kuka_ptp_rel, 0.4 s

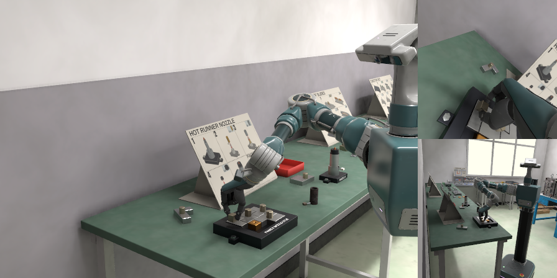R joints 110 61 -122 131 -129 86 -70, 459 -237 57, -1 -3 -100, 81 -58 1, 8, tips 16 30 124, 16 61 126, 7 45 63, -10 42 56, -22 42 51. Torso joints 645. Base. Camera 423 1071 610, 8 -97 -23, -100 -8 -1

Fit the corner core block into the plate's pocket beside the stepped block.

PTP_REL {A1 1.06, A2 0.40, A3 0.69, A4 0.52, A5 1.24, A6 0.79, A7 -0.71}
GRIP(15.6)
SET_thumb({thumb_x -0.3, thumb_y -8.0, thumb_z 0.3})
SET_index({index_x -0.5, index_y 8.3, index_z 0.2})
SET_middle({middle_x 0.0, middle_y -1.1, middle_z 3.0})
SET_ring({ring_x 0.2, ring_y -1.2, ring_z 2.3})
SET_little({little_x -0.4, little_y -1.0, little_z 1.9})
